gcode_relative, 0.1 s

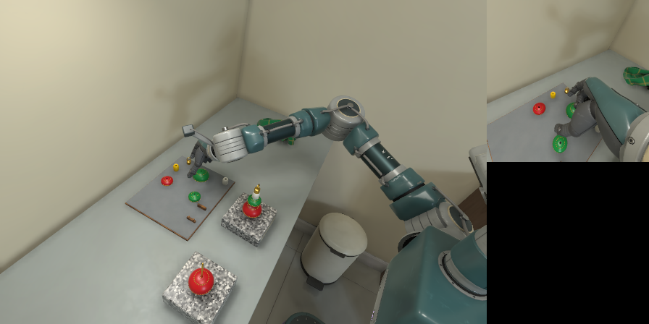R 687 -36 880, 35 28 -90, 62 -78 0, 46, tips 15 5 124, 15 89 126, 6 43 74, -10 40 66, -21 39 59. Camera 286 387 1429, 35 -66 -67, -81 -57 14

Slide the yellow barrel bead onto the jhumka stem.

G91 G1 X15.5 Y-8.1 Z-4.3 A0.1 B0.0 C-2.4 S46.6
